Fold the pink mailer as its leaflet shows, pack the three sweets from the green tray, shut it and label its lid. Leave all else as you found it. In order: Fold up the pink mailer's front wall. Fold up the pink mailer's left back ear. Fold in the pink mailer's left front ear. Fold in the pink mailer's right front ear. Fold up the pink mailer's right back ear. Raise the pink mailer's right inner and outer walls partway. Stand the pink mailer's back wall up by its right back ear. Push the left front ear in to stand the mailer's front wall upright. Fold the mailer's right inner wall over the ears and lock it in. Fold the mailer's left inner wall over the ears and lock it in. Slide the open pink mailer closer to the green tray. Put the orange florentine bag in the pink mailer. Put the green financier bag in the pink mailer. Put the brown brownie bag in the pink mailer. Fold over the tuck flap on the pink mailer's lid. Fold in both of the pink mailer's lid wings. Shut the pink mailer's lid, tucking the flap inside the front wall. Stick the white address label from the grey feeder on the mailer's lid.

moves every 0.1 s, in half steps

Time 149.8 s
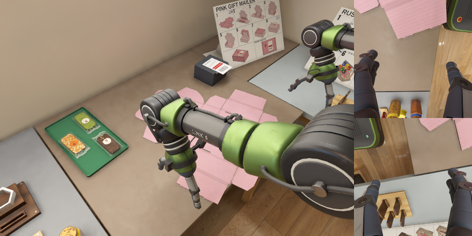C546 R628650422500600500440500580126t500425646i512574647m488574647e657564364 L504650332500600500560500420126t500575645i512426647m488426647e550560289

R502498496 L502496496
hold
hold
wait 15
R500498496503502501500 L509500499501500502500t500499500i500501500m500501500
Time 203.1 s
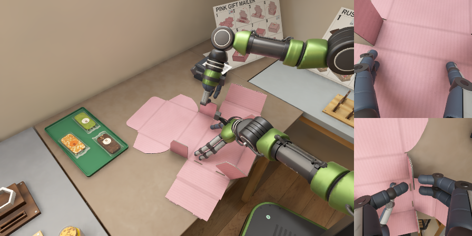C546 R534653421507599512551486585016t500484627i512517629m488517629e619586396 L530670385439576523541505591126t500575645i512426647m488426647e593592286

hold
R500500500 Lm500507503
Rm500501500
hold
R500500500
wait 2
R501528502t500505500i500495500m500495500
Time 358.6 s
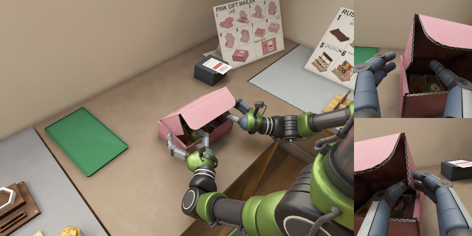C546 R545648409428494569569505573000t500493645i512506646m488508645e637581353 L508648373454494588589496546066t500542646i512459647m488459647e554581282

L567466434468510506500
L565454454458512508500
L559450465453512508500
L553450476452512509500
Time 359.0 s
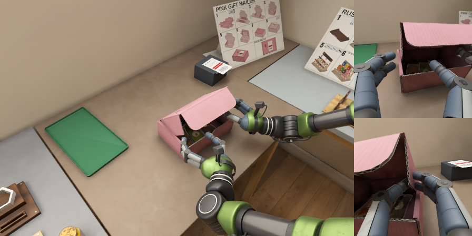C546 R546648409428494569569505573000t500493645i512506646m488508645e637581353 L519643364459511591591507540066t500542646i512459647m488459647e573575266

L545452486452512509500
L538456497454512510500
L533458507454512510500
L529462515453514508500
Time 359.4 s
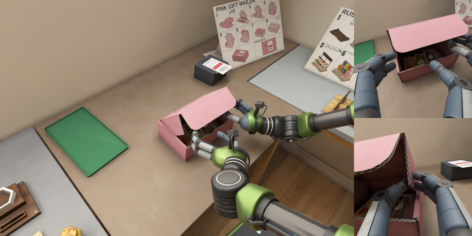C546 R546648409428494569569505573000t500493645i512506646m488508645e637581353 L526637363464534587593522530066t500542646i512459647m488459647e577569253

L526462522453514508500
L522466527453512508500
L520468532453512508500
L517472539452512509500
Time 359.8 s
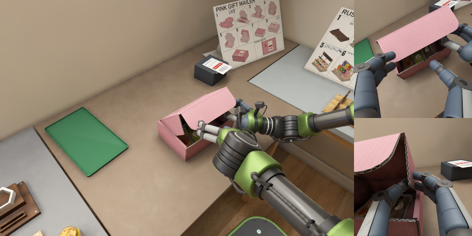C546 R546648409428494569569505573000t500493645i512506646m488508645e637581353 L530632366468551580594531517066t500542646i512459647m488459647e567569246

L512474542452512509500
L506478551452512509500
L500482557450512508500
L497484566450512508500
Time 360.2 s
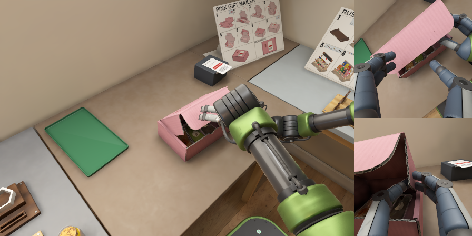C546 R546648409428494569569505572000t500493645i512506646m488508645e637581353 L532628374471571564592538499066t500542646i512459647m488459647e556575256

L494486573450512508500
L492488576452512509500
L490488570456512509500
L495490548468508506500
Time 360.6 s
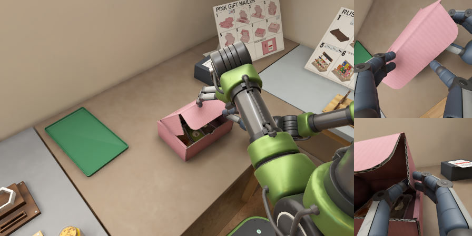C546 R546648409428494569569505572000t500493645i512506646m488508645e637581353 L530627385471585545590540482066t500542646i512459647m488459647e549581279

hold
L500496504
hold
Rt500523486i500484492m500489496
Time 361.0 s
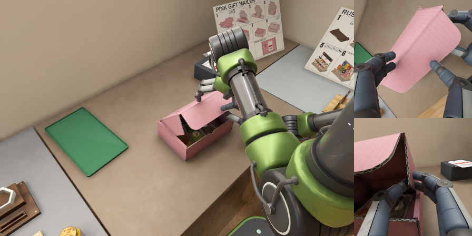C546 R546648409428494569569505572000t500493645i512506646m488508645e637581353 L530626388471587539589540478066t500542646i512459647m488459647e547581287

hold
hold
hold
hold
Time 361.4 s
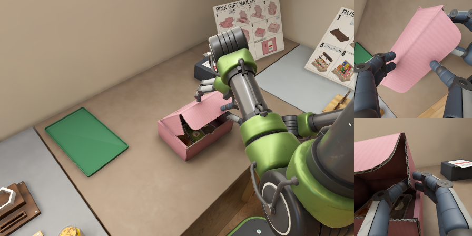C546 R546648409428494569569505572000t500493645i512506646m488508645e637581353 L530626388471587539589540478066t500542646i512459647m488459647e547581287

hold
hold
hold
hold
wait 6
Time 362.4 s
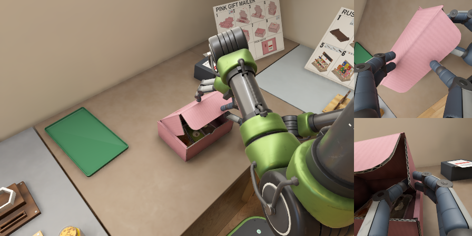C546 R546648409428494569569505572000t500493645i512506646m488508645e637581353 L530626388471587539589540478066t500542646i512459647m488459647e547581287

L494496502496496498500
L484496505494492494500
L480504510491492494500
L481514512491496494500
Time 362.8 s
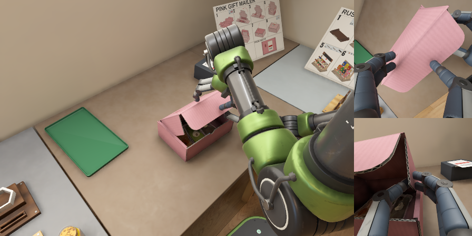C546 R546648409428494569569505572000t500493645i512506646m488508645e637581353 L528626389472589536591537479066t500542646i512459647m488459647e547581289

L488522510490498492500
L492522510491500494500
L494522509494500494500
L494522509
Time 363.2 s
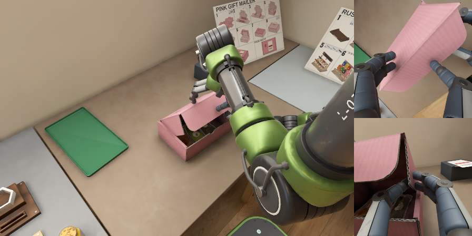C546 R546648409428494569569505572000t500493645i512506646m488508645e637581353 L526630391475592531592532478066t500542646i512459647m488459647e545581294

L492522510494500494500
L491522508490500492500
L494516506
hold
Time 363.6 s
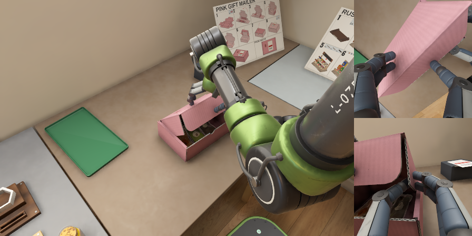C546 R546648409428494569569505572000t500493645i512506646m488508645e637581353 L525633392479594527593528477066t500542646i512459647m488458647e544581298

L499504498497500499500
L501502497
hold
Lt500500499m500502500
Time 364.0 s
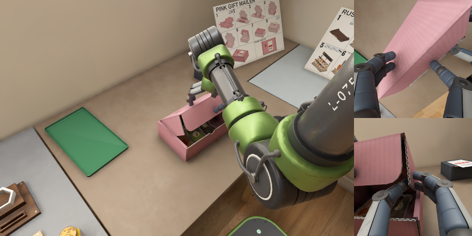C546 R546648409428494569569505572000t500493645i512506646m488508645e637581353 L525633393479594526593527476067t500542646i512459647m488458647e544581299

hold
Rt500512494i500492497m500494498
Rt500501500i500499500m500499500 Lm500503500
Rt500499500i500501500m500501500
